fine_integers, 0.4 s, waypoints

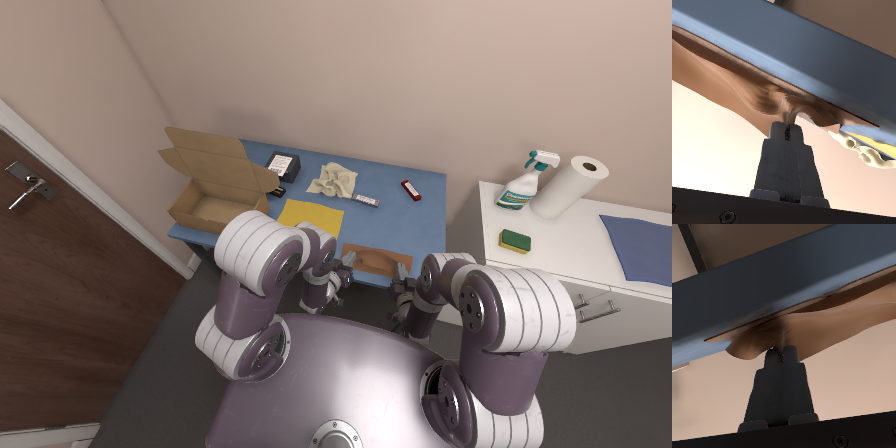R 414 -103 842, 92 21 -33, -15 97 21, 2. L 418 64 842, 90 -32 -32, 21 92 -32, 2. Base. Camera 11 17 1631, 55 14 -82, 24 -97 0
41412,-10278,84165,14,19146,3062,247,41805,6421,84212,-2,19183,-4597,227,0,0,0

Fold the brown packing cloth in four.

41370,-10308,83995,20,19043,3090,323,41736,6396,84070,-19,19080,-4628,0,6,1,0
